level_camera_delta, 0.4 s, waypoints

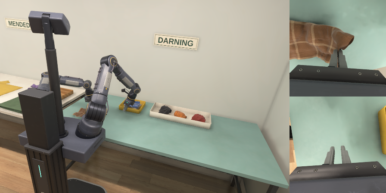R -111 720 1369, -35 93 13, 33 0 94, 18. L -387 769 1438, 26 96 -10, 90 -28 -34, 3. Base. Camera 861, 3 40 92, 100 -8 0

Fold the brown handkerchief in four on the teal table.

R500500500 L474488510496500489502 B500500500
